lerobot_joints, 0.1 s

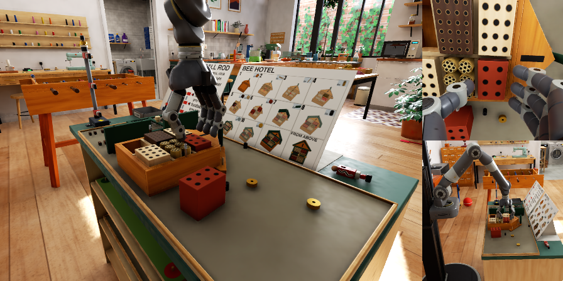R joints 5 37 20 112 -33 39 26, 562 95 120, 3 -1 -100, 99 -11 3, 59, tips 0 -42 176, 30 40 178, 0 40 178, -30 40 178. Torso joints 767. Camera 186 -328 309, 67 65 -36, 69 -72 0
{"j1.pos": 5.2, "j2.pos": 37.1, "j3.pos": 19.6, "j4.pos": 111.6, "j5.pos": -32.6, "j6.pos": 38.9, "j7.pos": 25.8, "grip.pos": 39, "thumb_x.pos": 0.0, "thumb_y.pos": -42.0, "thumb_z.pos": 175.8, "index_x.pos": 30.3, "index_y.pos": 39.9, "index_z.pos": 178.0, "middle_x.pos": 0.0, "middle_y.pos": 40.0, "middle_z.pos": 178.1, "ring_x.pos": -30.3, "ring_y.pos": 40.1, "ring_z.pos": 178.1, "t1.pos": 767.0}

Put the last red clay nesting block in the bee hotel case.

{"j1.pos": 7.6, "j2.pos": 34.1, "j3.pos": 20.7, "j4.pos": 113.8, "j5.pos": -31.9, "j6.pos": 39.7, "j7.pos": 23.0, "grip.pos": 60, "thumb_x.pos": 0.0, "thumb_y.pos": -58.9, "thumb_z.pos": 175.8, "index_x.pos": 30.3, "index_y.pos": 56.8, "index_z.pos": 178.0, "middle_x.pos": 0.0, "middle_y.pos": 56.8, "middle_z.pos": 178.1, "ring_x.pos": -30.3, "ring_y.pos": 56.6, "ring_z.pos": 178.1, "t1.pos": 767.1}
